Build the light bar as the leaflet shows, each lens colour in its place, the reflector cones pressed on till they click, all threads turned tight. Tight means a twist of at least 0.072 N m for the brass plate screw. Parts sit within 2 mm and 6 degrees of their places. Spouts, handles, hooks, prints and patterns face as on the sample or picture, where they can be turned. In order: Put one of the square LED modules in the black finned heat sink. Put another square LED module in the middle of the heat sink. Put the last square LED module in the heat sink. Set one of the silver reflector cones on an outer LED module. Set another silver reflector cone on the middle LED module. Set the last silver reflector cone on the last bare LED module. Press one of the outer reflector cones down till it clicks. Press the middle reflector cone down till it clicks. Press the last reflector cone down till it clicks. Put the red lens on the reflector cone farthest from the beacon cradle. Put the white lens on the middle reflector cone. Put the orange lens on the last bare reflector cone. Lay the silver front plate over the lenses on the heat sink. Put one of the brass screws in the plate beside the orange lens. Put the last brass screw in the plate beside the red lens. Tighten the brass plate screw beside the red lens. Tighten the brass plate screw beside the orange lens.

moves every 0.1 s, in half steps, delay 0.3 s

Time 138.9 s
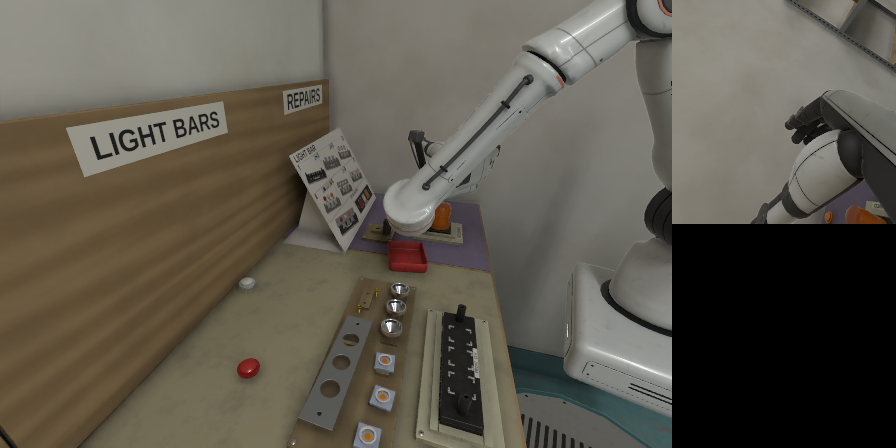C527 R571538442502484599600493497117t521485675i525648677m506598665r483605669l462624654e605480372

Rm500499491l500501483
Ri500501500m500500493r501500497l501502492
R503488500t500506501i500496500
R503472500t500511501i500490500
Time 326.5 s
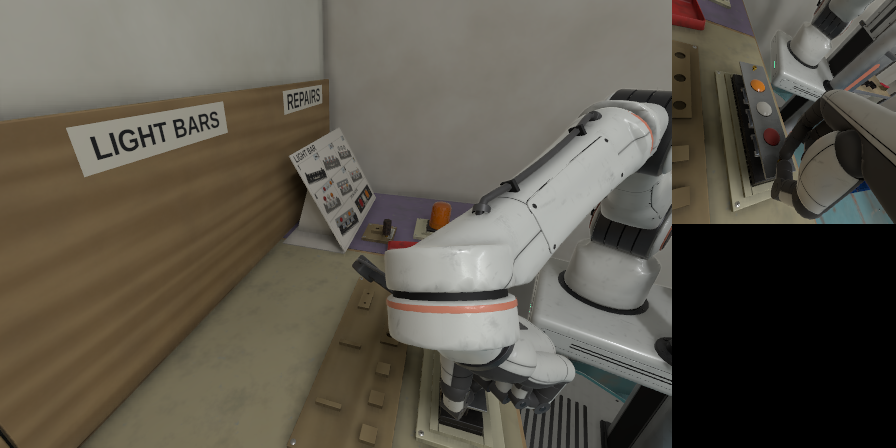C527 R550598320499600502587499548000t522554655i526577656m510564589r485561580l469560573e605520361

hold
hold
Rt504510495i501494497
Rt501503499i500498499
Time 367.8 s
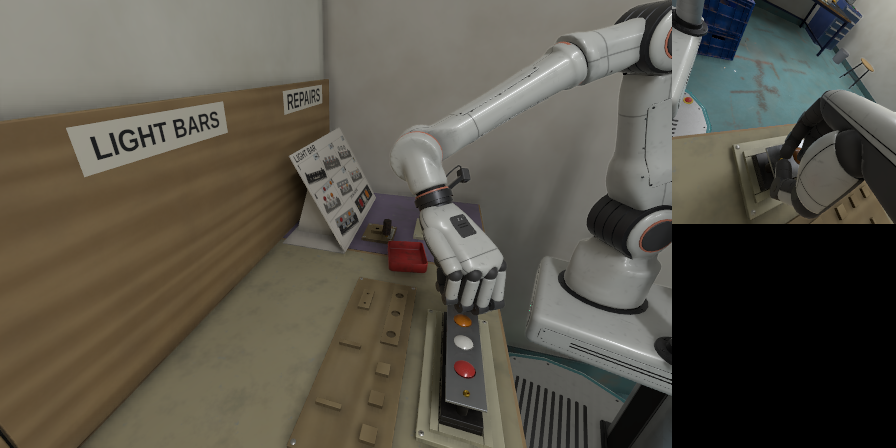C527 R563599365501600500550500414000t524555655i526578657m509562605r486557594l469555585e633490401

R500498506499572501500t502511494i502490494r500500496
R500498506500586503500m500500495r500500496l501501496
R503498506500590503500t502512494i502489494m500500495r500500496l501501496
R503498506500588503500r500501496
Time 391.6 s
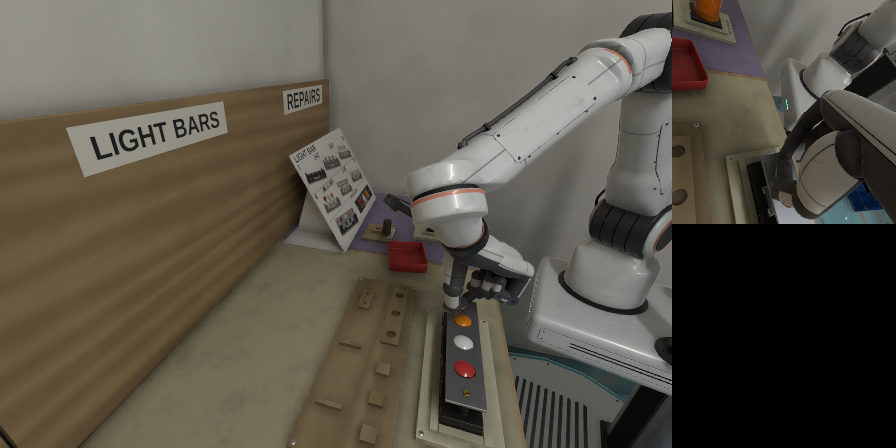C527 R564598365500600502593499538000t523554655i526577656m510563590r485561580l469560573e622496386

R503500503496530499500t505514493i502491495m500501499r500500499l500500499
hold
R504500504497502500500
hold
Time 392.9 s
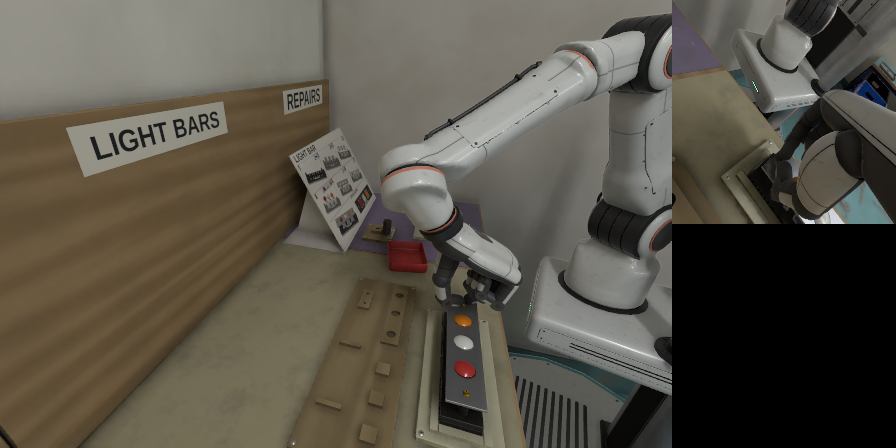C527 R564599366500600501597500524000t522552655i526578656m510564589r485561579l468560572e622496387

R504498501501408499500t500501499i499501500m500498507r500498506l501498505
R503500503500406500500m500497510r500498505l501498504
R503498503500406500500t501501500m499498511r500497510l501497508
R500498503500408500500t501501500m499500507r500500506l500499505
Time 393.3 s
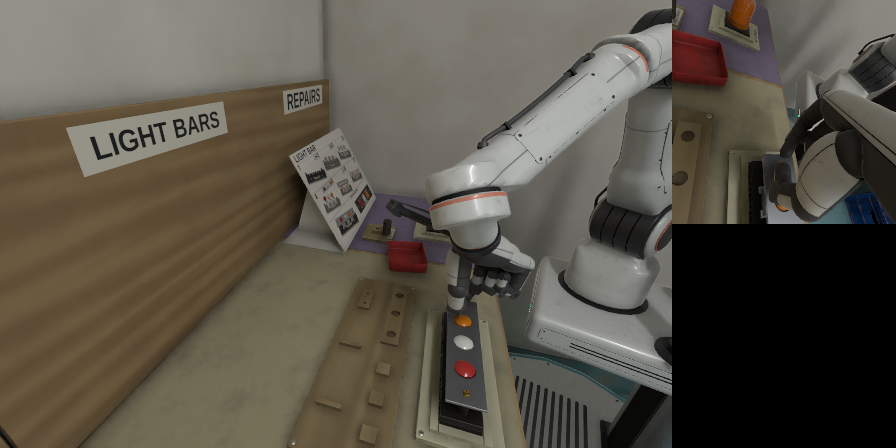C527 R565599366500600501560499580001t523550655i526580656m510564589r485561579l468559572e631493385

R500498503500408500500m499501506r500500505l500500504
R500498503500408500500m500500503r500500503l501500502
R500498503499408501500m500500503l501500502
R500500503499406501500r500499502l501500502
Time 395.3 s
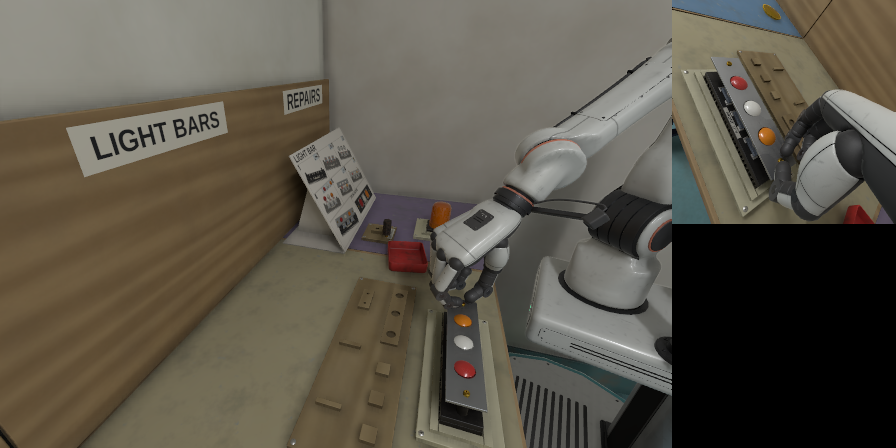C527 R563600367501600502406502466000t524552654i527582656m508562606r486557594l470555584e680488409

R500500500499464499500
R500500500499458499500
R499498501499452499500
R499498501499446499500
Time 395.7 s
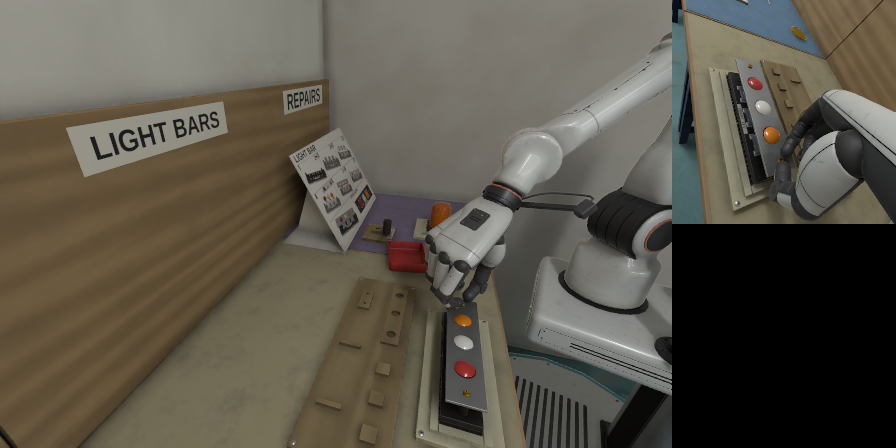C527 R563599367500600502419501442000t524552654i526582657m509562606r486557594l470555584e676487406

R499500499499440499500
R499502499499428499500
R500502500499416499500
R501502501500410497500
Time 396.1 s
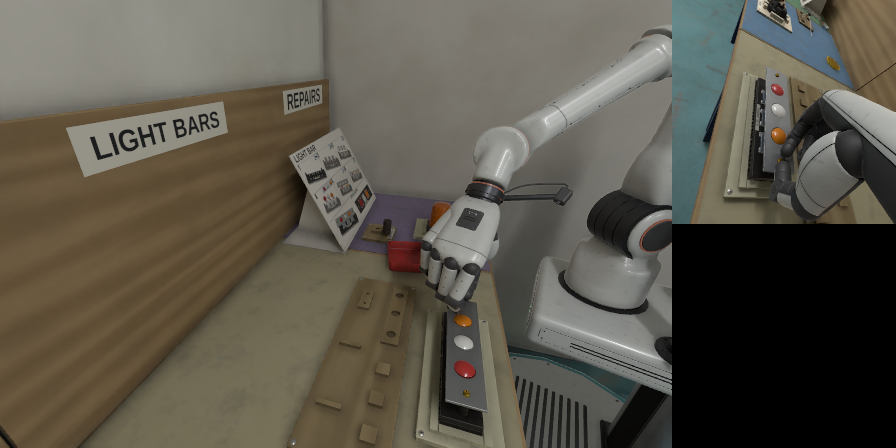C527 R563599366500600501441501419000t524552654i526582657m509562606r486557594l470555584e668486404

R503502500500412497500
R503502500500424497500
R503502500501442496500
R503500503503468497500
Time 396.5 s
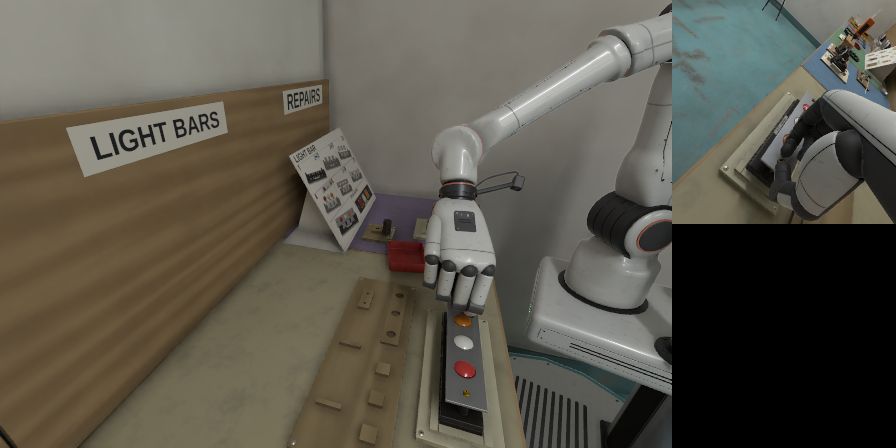C527 R563599365499600500497500400000t524552654i526582657m509562606r486557594l470555584e649487403

R503500503
hold
hold
Rt500503500i500497500
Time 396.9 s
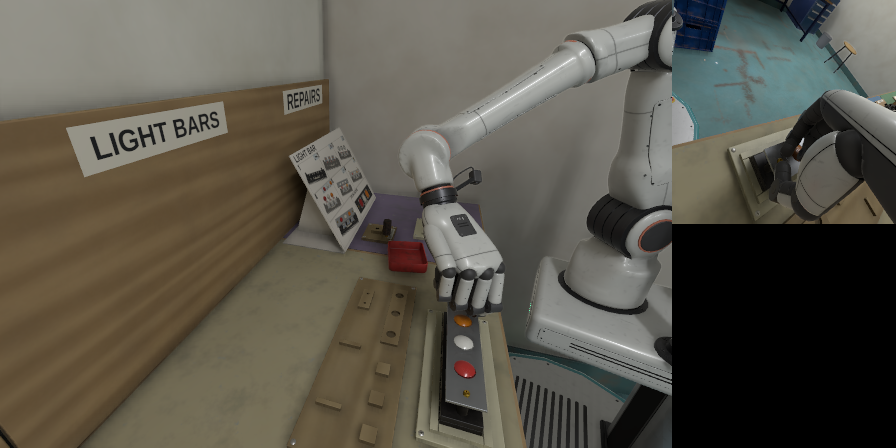C527 R563599365500600500539500408000t524552654i526582657m509562606r486557594l470555584e637489402

R501500501500502500500t500505500i500495500
R499500501500510500500
R500498503500522500500t500504500i500495500
R502498504500546500500t501502498i501497498
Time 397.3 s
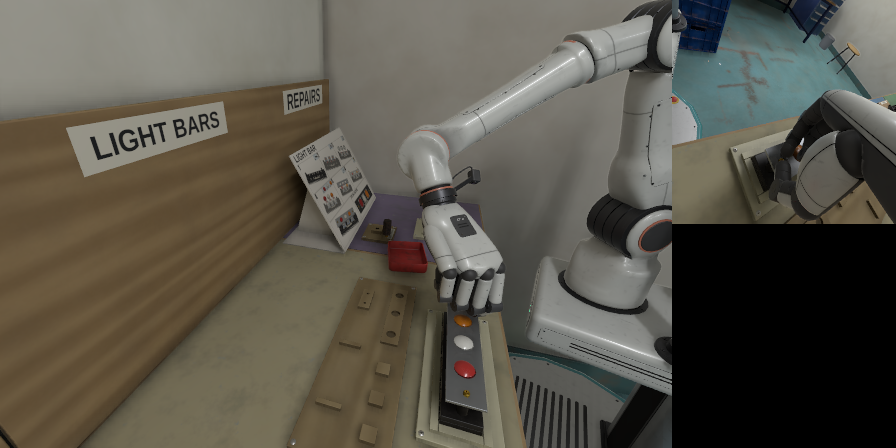C527 R563599365500600500539500408000t524553654i526581657m509562605r486557594l470555584e636489402

R502500504500566500500t501502498m500500498r500500498l500500498
R502500504499578501500t501504498i501495498m500500497r500501497
R503498506500580503500t501505498m500500496r500501497l500501497
R503498506500580503500m500500497r500501497
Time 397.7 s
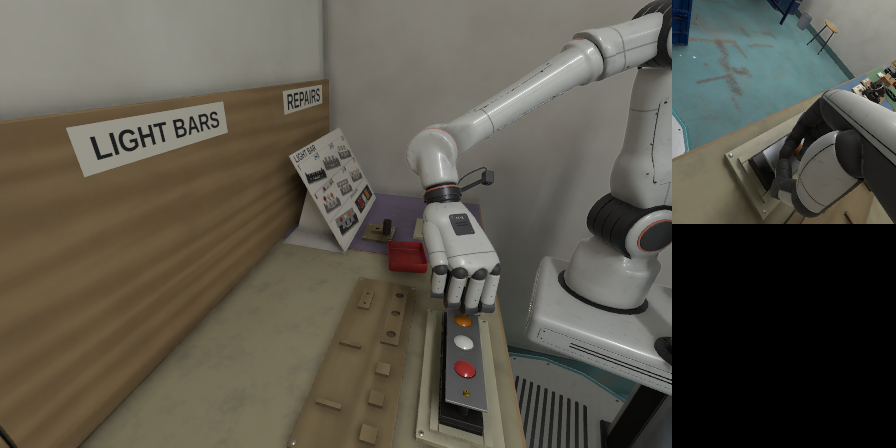C527 R563599365501600501515501401000t524555655i526578657m509562605r486557594l470555584e641488402

R503500506500576503500t502507497i501494498m500500497l501501498
R504500504500566503500i501494497r500500498
R504500504500556503500t502508496m500500498r500500498l500500499
R504500504501550501500
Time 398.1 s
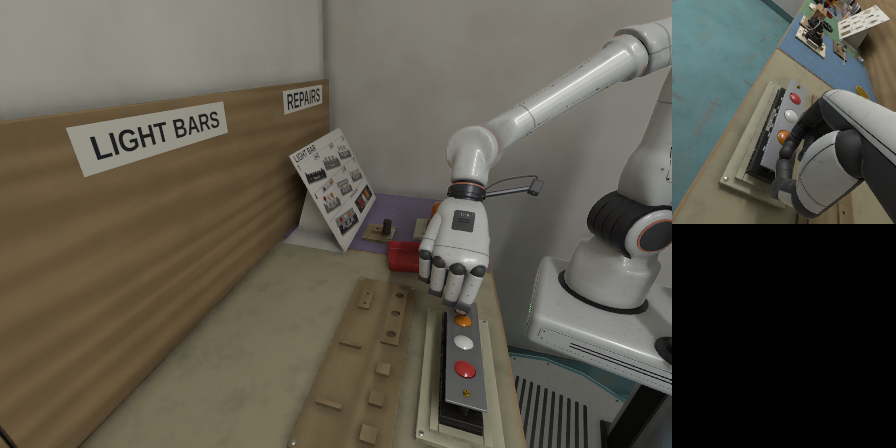C527 R563599366502600500457501410000t524555655i526577657m509562601r486558590l470556581e658486403

R503500503501542501500t502509495i501493496m500500498l500500499
R503500503501534501500
R503500503501532501500t502511495i502491496r500501499l501500499
R504500501501530501500
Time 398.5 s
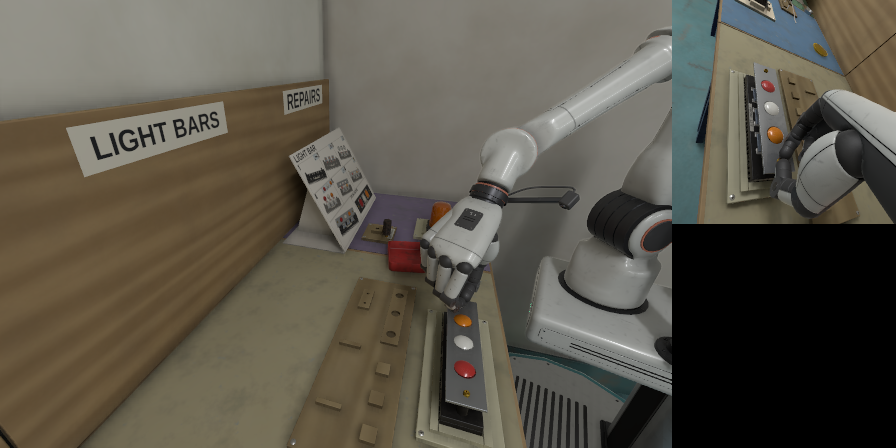C527 R563600367502600500424502435000t524555655i526577657m509562599r486558588l469557580e672487405

R504500501501530501500t502512494i502490495m500500499r500501498l501500499
R503500500501530501500
R503500500500528500500t502513493i501489494m500500499l500501499
R503500500500528500500
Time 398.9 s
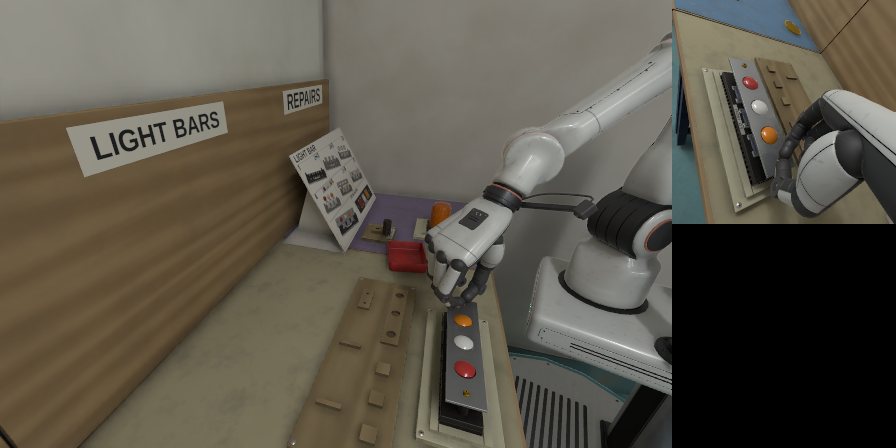C527 R563600367501600501411502455000t524555655i527577657m509562597r486558587l470557579e678488407

R501500501501528501500t502514492i502488493m500500498r499500499l500500499
R501500501501530501500
R501500501500532500500t503515491i503487492r500501498l501500499
R504502501501536499500
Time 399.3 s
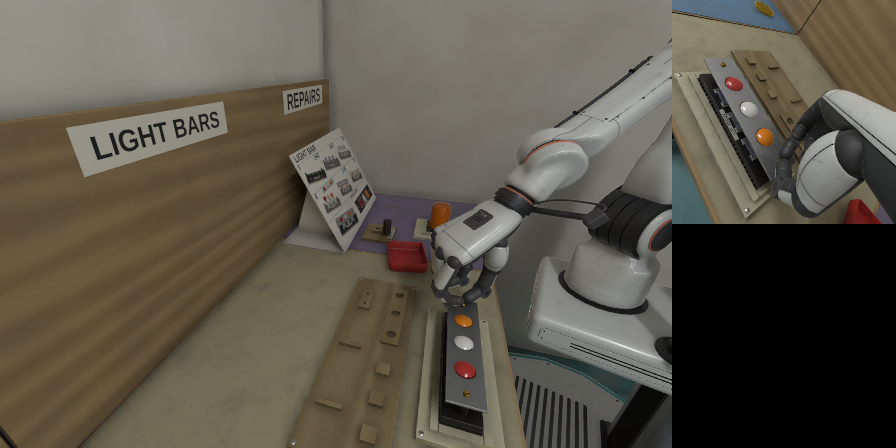C527 R563600367501600501403501476000t524555655i526577657m509562596r486559586l469558578e680489410

R504502501501542499500
R503502500501546499500t503517490i502485491m500501499l500500499
R503500500501548499500
R503500500503548500500
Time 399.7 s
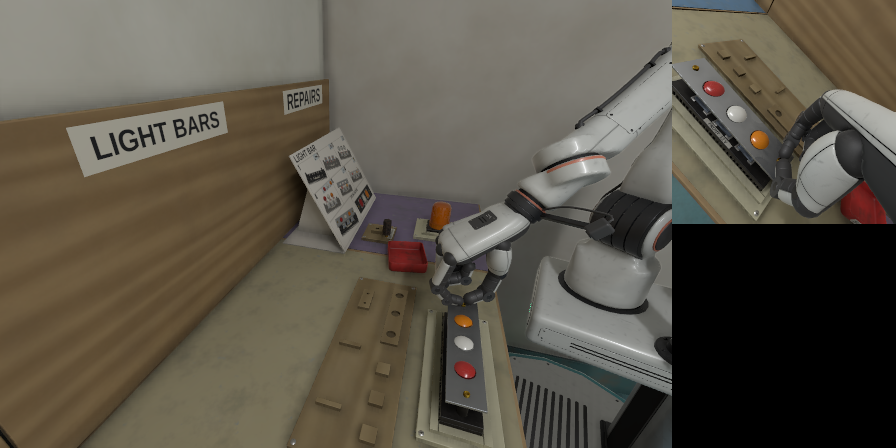C527 R563599368500600501400500502000t524555655i527577657m509562595r486559584l470557576e679488412

R503502500503548500500t503518489i502484490m500500499r499500499l500501499
R501502501501548499500
R501500501500548497500t503520489i503483490m500500498r500501498
R503500503500550497500
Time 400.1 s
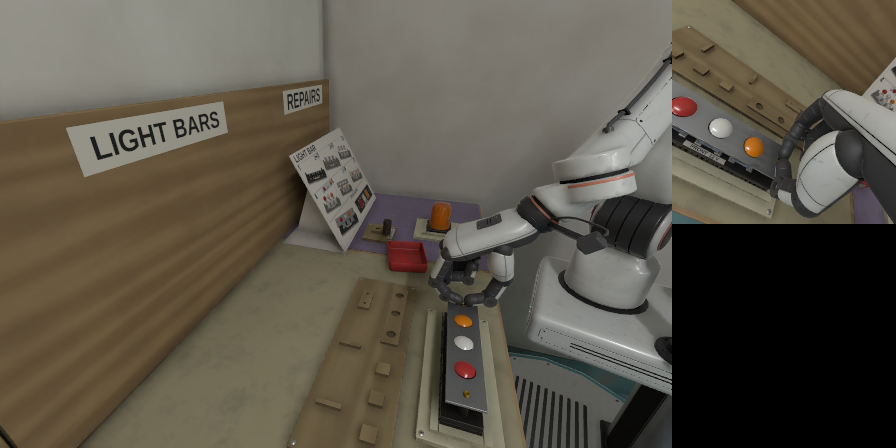C527 R564599368499600501407499537000t524555655i528577657m509563594r486560583l469557576e672487412

R504502501501548499500t504521488i504482489l501500499
R503502500501548499500t503521487i502481488
R503502500501550499500
R501502501500550497500t504522486i504480487m500501499r499500499l500501499
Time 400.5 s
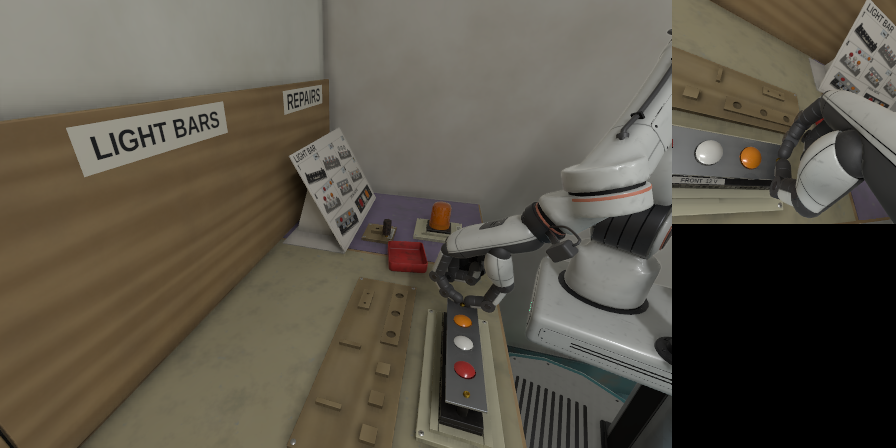C527 R564599368499600501427499568000t525555656i528577657m509563592r486560582l469558575e664486406

R501502501500548497500
R503502500500548497500t505523485m500501498r500501498
R501502501500550497500t505524485i504479486
R501502501500540497500
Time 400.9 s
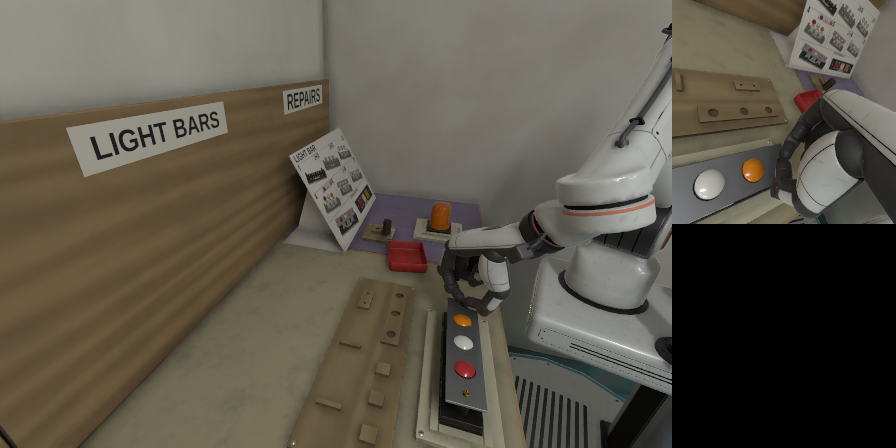C527 R564599367499600501456499590000t524555655i527577657m509564591r486560581l469559574e654486398

R501502501500520497500
hold
hold
R502500504500496500500t503514492i503488493
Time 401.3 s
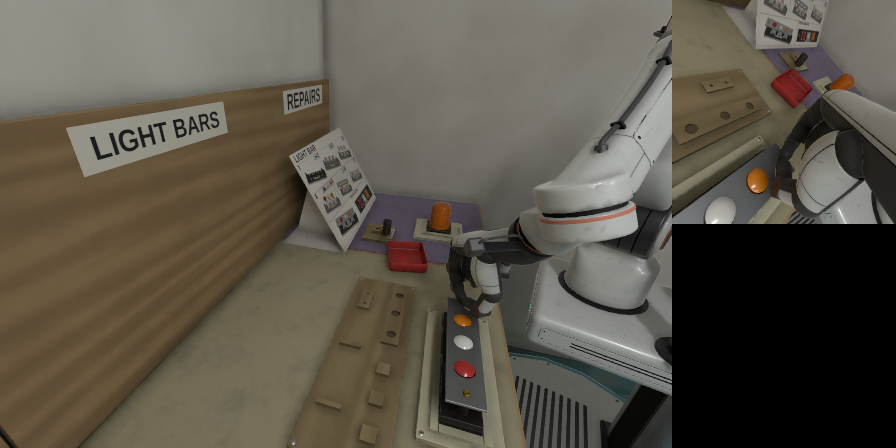C527 R564599367499600501486499599000t524555655i526577657m509564590r486561580l469559573e646488392

R502500504500490500500t500501499i500499499
R500500503499472499500t500499500i500501500
R499498504499452499500t499498500i499502500
R500498506500432500500t500497500i499503500
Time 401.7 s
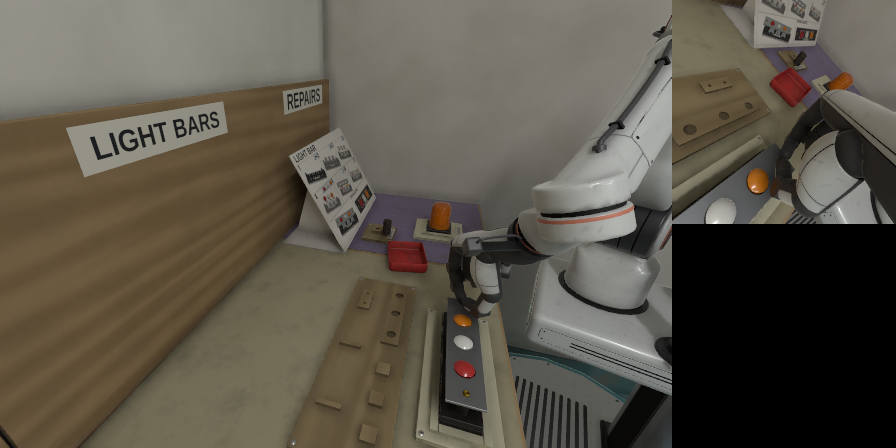C527 R565599367499600501485499599000t524555655i527577657m509564590r486561580l469559573e645488392

R499498504500420500500t500497500i499503500
R500498503500412500500i499503500m500498506r500500504l500499502
R500498503499412501500i500502500m500497510r500500506l501496505
R500498503499412501500m500497507r500498505l500498504
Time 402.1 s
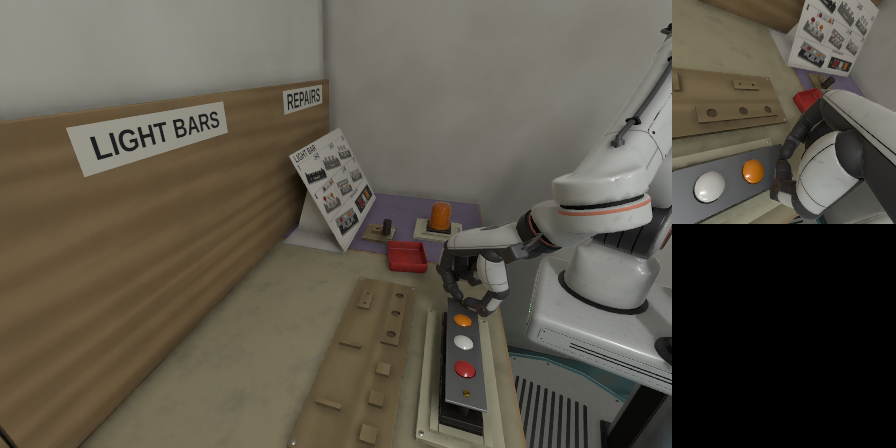C527 R564599368500600501447499585000t524553655i526580657m509564590r486561580l469559573e653486398

R499498501499416501500m500498505r500499503l500499502
R499496501497428503500m499500503r499499503l501500502
R500496503497442503500t501500499l501500502
R499498501499452501500m500501502r500500503l501500502
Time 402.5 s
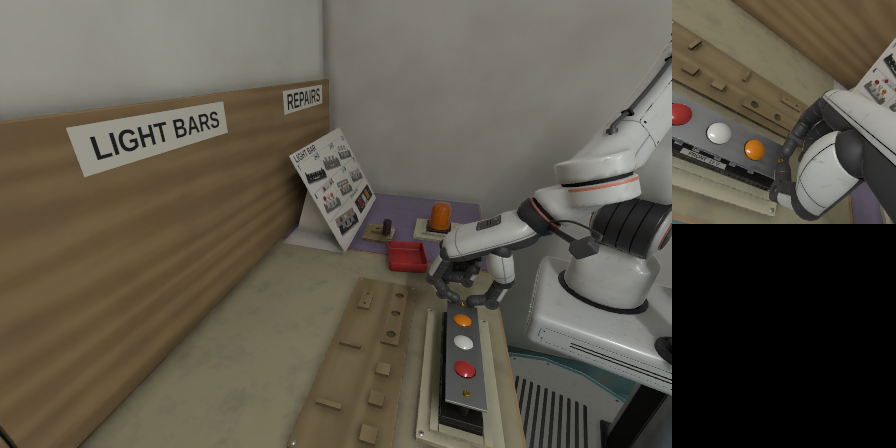C527 R563599368501600502404501527000t524551655i526582657m510560599r486560586l469557577e673487411

R499498501497460500500i500499500m500501503r500500503l500500502
R497496503497466500500l500500502
R497496503499468501500m500501503r500499502l501500502
R499498501499470501500r500499502l501500502
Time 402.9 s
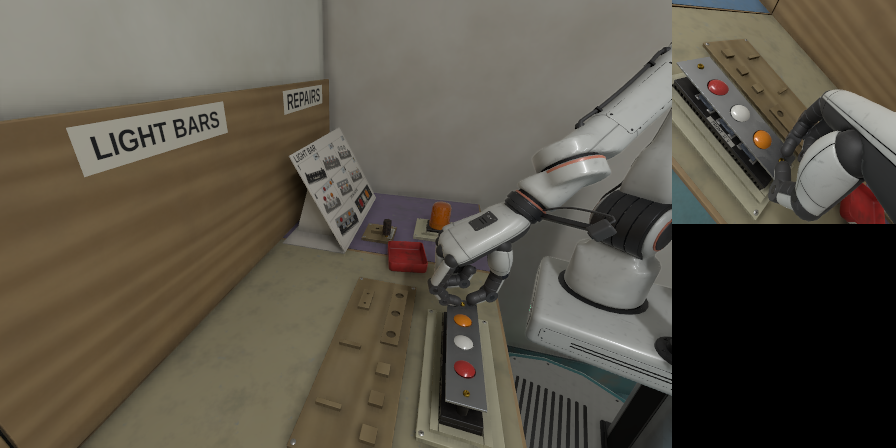C527 R563600367501600502400501492000t525551654i526582657m509561601r486559589l469556580e678488412

R499498501497472500500l501500502
R500498503497472500500m500500501r500499502l500500502
R499498501499470501500l500499502
R500500500500468500500r500499501
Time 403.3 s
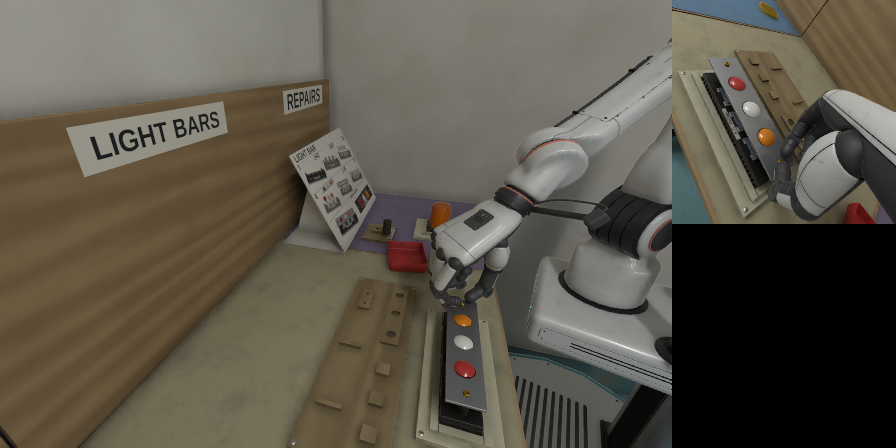C527 R563600367501600502405502468000t525551654i526582657m509562604r486558592l470556583e680488410

R499500501499466499500
R499500501499462499500l501500500
R500498500499456499500
R499498499497452500500
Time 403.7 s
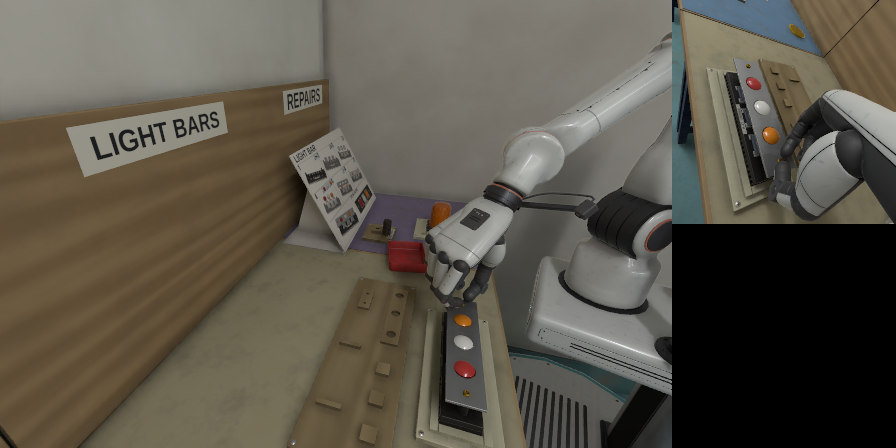C527 R563599367501600501417501444000t525551654i526582657m509561605r486557594l469555585e677488407

R500500500497450500500
R500502500500450500500
R500502500500466500500
R501500501500486497500
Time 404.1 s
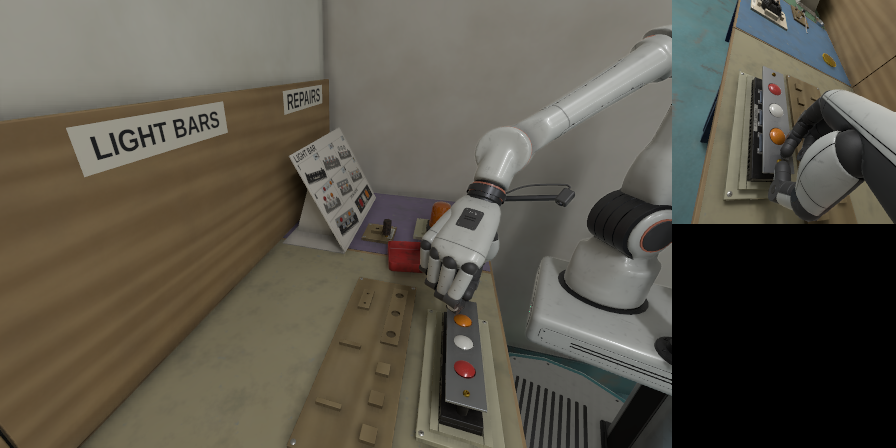C527 R563599366500600500442500419000t525551654i526582657m509561605r486557594l470555585e668486404

hold
hold
Rt500501500i500498499
R500500503500502500500t500505500i501495500
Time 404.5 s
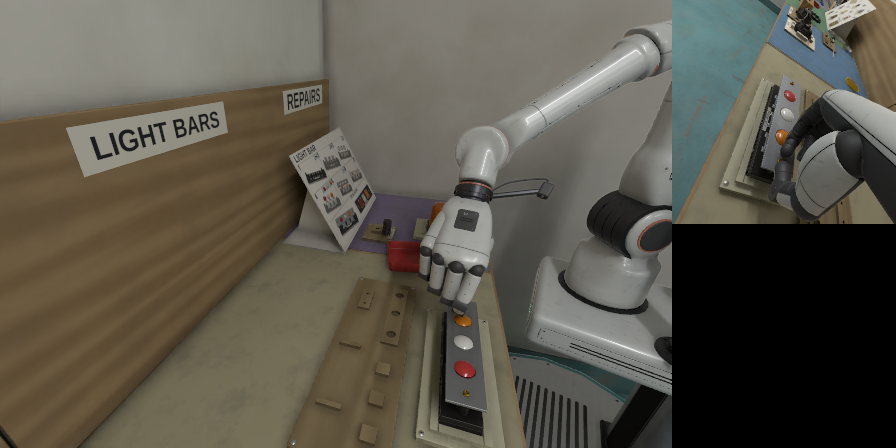C527 R563599366500600501455501410000t525551654i526582657m509561605r486557594l470555585e663486404

R500500503500510500500
R503500503499520501500i500495500
R503498503499532501500t500499500i500499499
R503500503500544500500t501507496i501492495m500500498r500500498l500500498
R503500503500548500500m500500496r500500496l500501497
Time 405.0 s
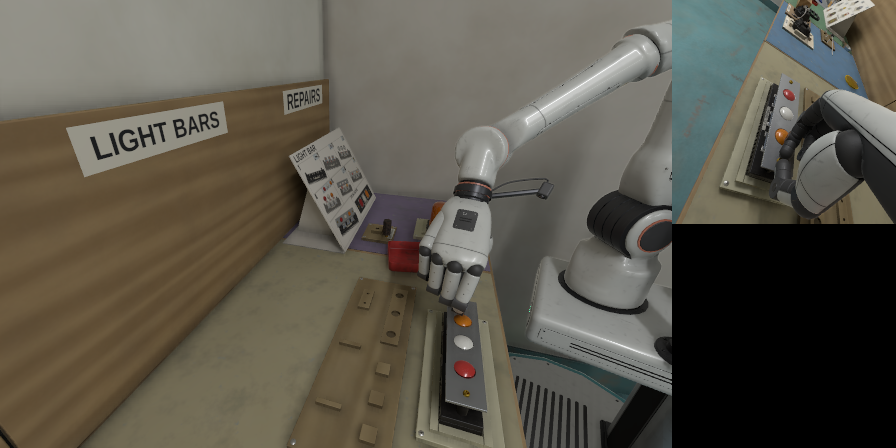C527 R562599366501600501452501412000t525555654i527578657m509561605r486557594l470555585e663486404

R506498503501548501500t501508496m500500496r500500496l501500496
R504498504501542501500i502492496m500500496r500500496l501501497
R503498503501536501500t503509496i502491496m500500496r500501497l500501497
R503498503501532501500i502490495r500501497
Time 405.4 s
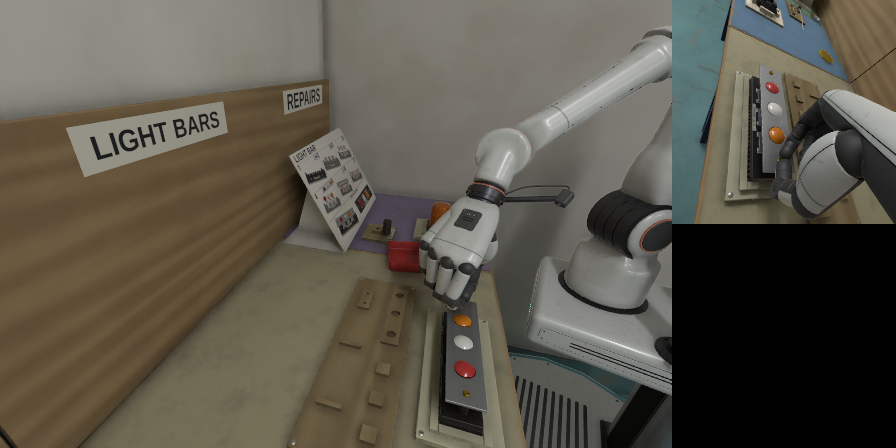C527 R563600366501600500429501430000t524555654i526577656m509562603r486557592l470556583e672487405

R504498501501530501500t502511495m500501498l500501498
R503500500501528501500
R503500500501528501500t503512494i502489494m500500498r500501498
R503500500500528500500
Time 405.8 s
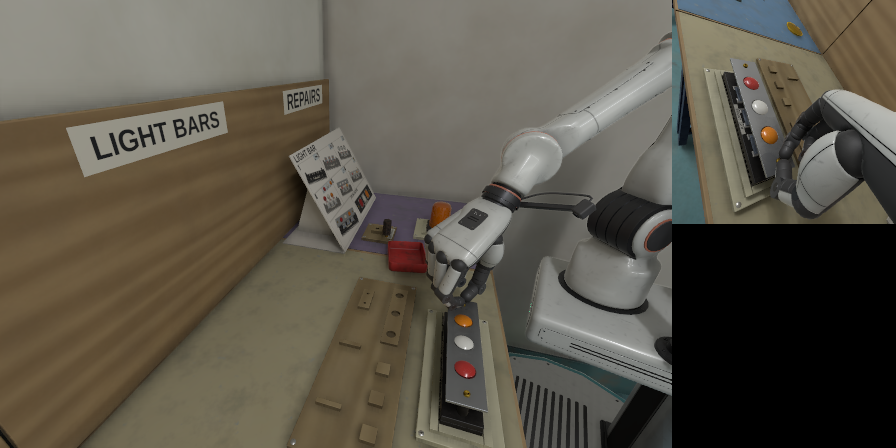C527 R563600367501600500411501454000t524555655i527577657m509562598r486558587l469557579e678488407

R503500500500528500500t504513493i502488493l501500499
R504500501500530500500
R504500501503532500500t504514492i501486492m500501499r500501499
R504500501503538500500
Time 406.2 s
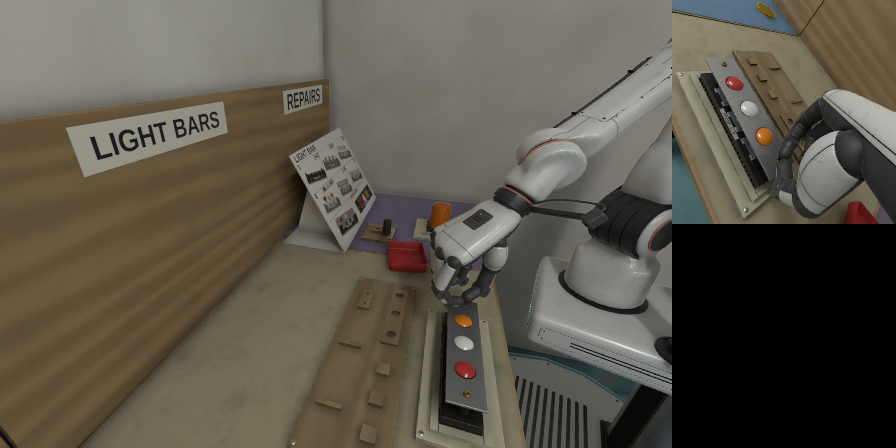C527 R563600368501600500403501477000t523555655i528577657m509562596r486559585l469557577e680489411

R504500501501542499500t505515492m500500498r499501499l500500499
R504500501501546499500t505516491i503485491r499500499
R503500500503548500500
R503500500501548501500
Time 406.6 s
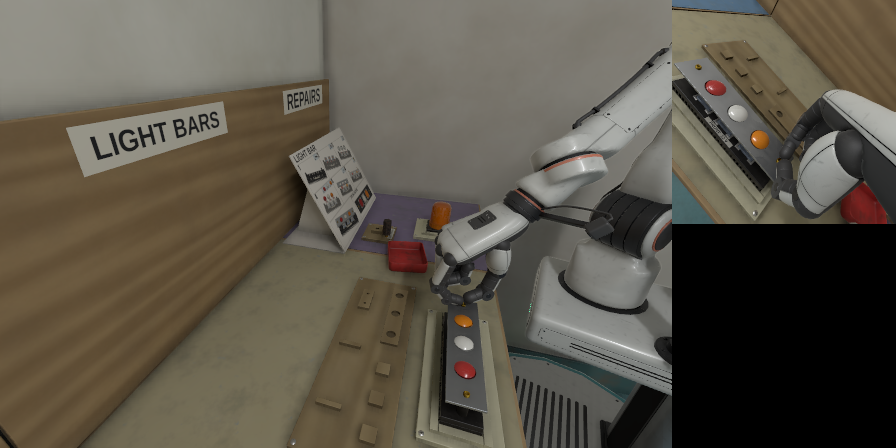C527 R563599368500600501400500504000t523555655i526577657m509563595r486559584l470558577e678488412

R503500500500548500500t506517490i503484490m500501499r500501498l501501499
R503500500501548499500
R503500500503548497500t506519489i503483489m500501499l501501499
R501500499503548497500
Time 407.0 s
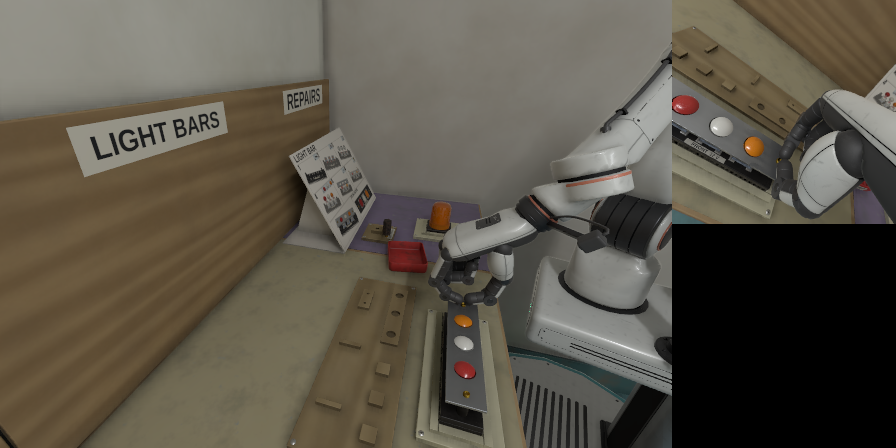C527 R563599368499600500406499535000t522555655i527577657m509562594r485559584l469558576e672487412

R501500499501542499500i503482489m500500499r500500499l500500499
R501500499501524499500t507520488m500500499
R500500500t508521488i504481488m500500499r500501499
hold
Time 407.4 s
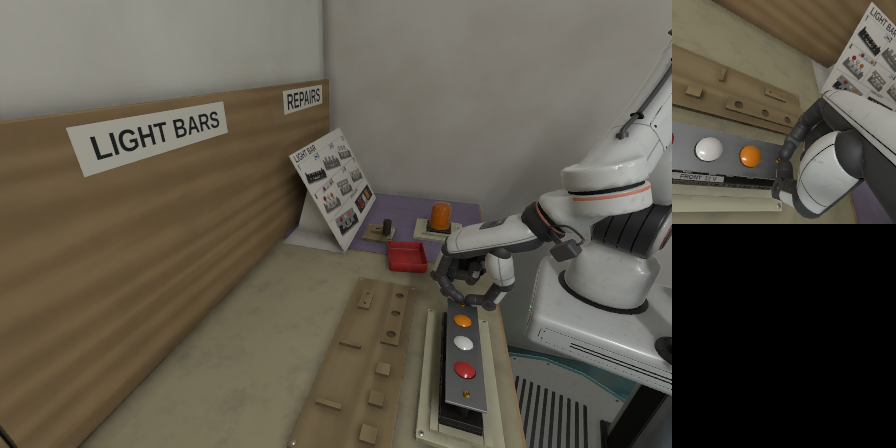C527 R564599368499600501425499566000t522555655i526576657m509564592r486560582l469559575e663486406

hold
Rt505515492i503487492m500500499r500500499l500500499
Rt501504498i501497498m499500500r500499500l500501500
Rt500499500i500501500m500500501l500500501
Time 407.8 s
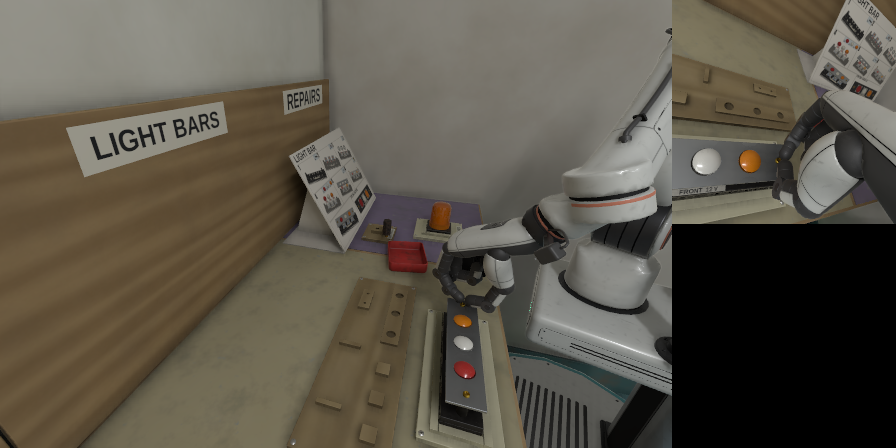C527 R564599368499600501432499573000t522555655i526576657m510563591r486561581l469559574e660486404

Rt499498500i499502500m500500501l500500501
Rt500497500i499503500
Rt500496500i499504500r500500501
Rt502492500i499508500m500500503r500499506l501500502
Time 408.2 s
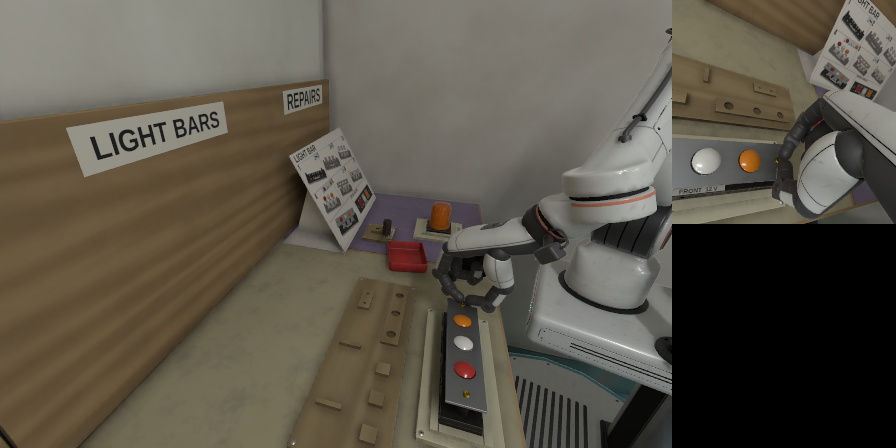C527 R564599368500600501432499573000t522555655i527577657m509563591r486560581l468559574e660486404

Rt502491500i499510500m500496506l502497507
Rm500497507r500499503l501498505
Rt501497500m500500509r500500503
Rm499502507r500500503l500500502
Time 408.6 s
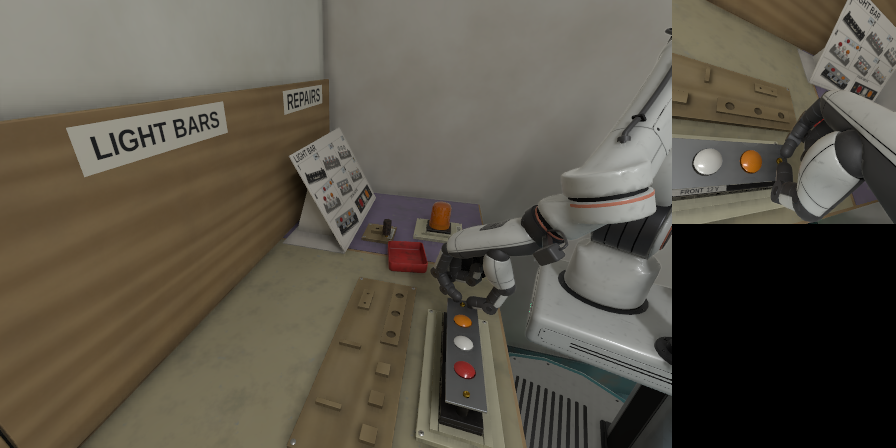C527 R564599368500600501432499573001t522550655i526582657m509563592r486559583l468559575e660486403

Rm499501505
R503494503r500500503l501500502
R506480503500494500500m500500501r500500503l501500502
R509466502500486500500
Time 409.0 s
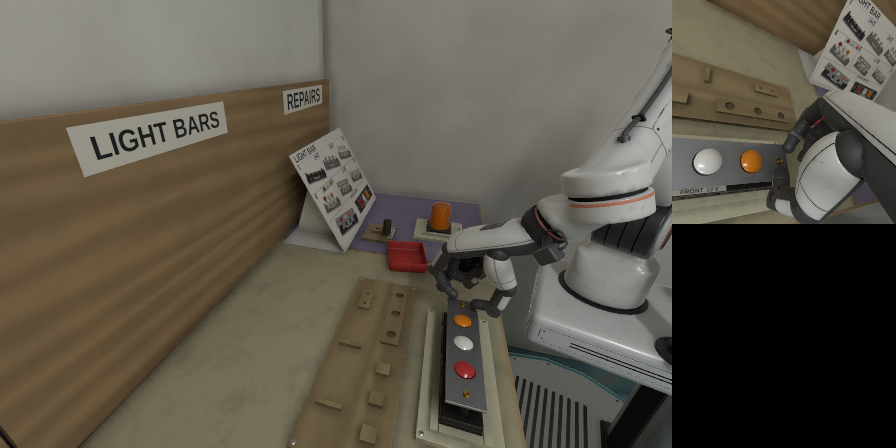C527 R564599368500600501432499573011t524543655i525590657m509562603r486559589l469557580e660486403

R516460503500476500500r500499502l500499502
R520464505500468500500
R523464505500464500500
R521464503499464501500
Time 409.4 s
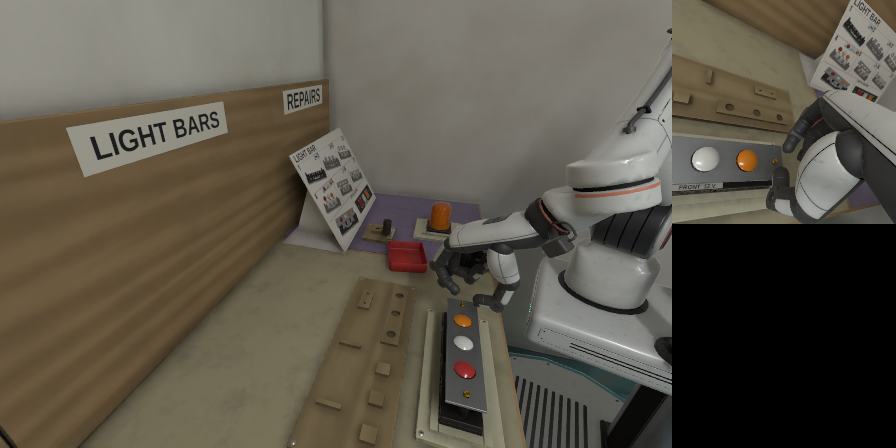C527 R565595368500600501428499570011t524543655i525590657m509561605r486558592l470556583e664486406

R521464503497464500500
R520468505499466499500
R516474503500474500500
R511482502500484500500
